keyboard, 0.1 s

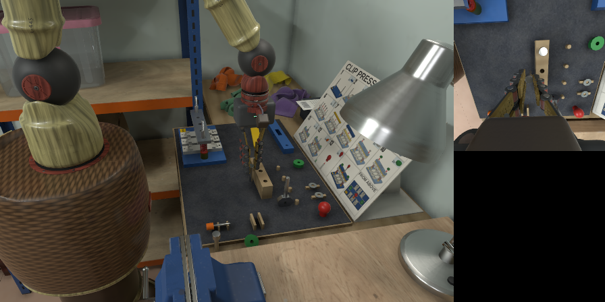R 65 499 705, 0 100 -1, 98 0 20, 15. Camera 551, 0 55 84, 100 0 0

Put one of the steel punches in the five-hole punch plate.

> a12 r11 w13 x7
